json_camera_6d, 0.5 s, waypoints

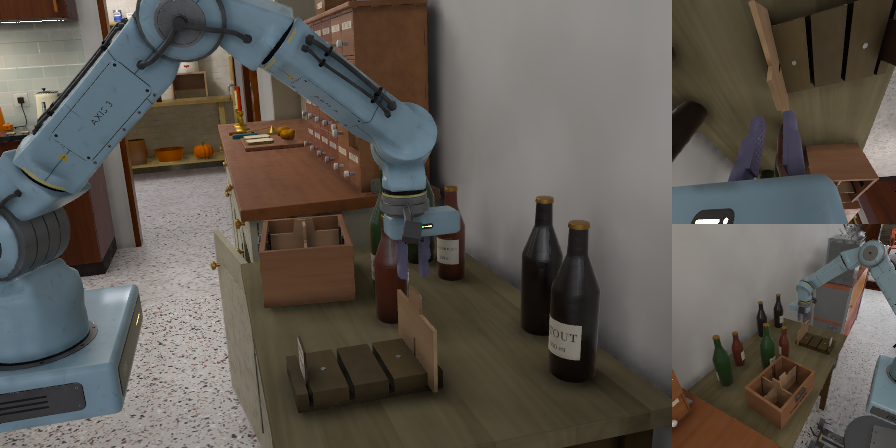R 104 67 874, 6 96 27, -98 11 -18, 21. Base. Camera 467, -6 -96 -27
{"arm": {"position": [0.104, 0.067, 0.874], "rotation": [0.206, 0.252, -0.946, -0.977, 0.110, -0.183], "gripper": 0.021}, "base": [0.000, 0.000, 0.000]}

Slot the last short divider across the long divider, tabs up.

{"arm": {"position": [0.109, 0.105, 0.885], "rotation": [0.205, 0.252, -0.946, -0.977, 0.110, -0.183], "gripper": 0.021}, "base": [0.000, 0.000, 0.000]}
